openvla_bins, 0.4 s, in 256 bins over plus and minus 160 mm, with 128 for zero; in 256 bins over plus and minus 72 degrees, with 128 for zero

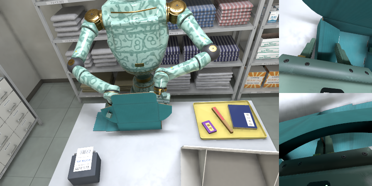R -112 146 1052, 12 71 69, -99 6 10, 2. L 97 115 1012, -8 96 27, -99 -11 7, 55. Base. Camera 827, -11 -74 -66

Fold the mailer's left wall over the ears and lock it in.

128 128 128 128 128 128 0 137 140 142 121 132 115 97 128 128 128
